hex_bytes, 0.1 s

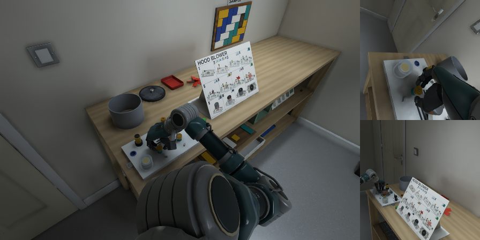R -84 562 439, 3 100 9, -97 1 23, 27, tips 10 26 123, 24 67 125, 4 70 125, -10 42 58, -22 41 53. Base. Head -83 43. Camera 1489, 0 68 73, 100 0 0

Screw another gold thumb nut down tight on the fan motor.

800800800800800800AD48008008008027F28008008008008008038178057F881C800800800800800
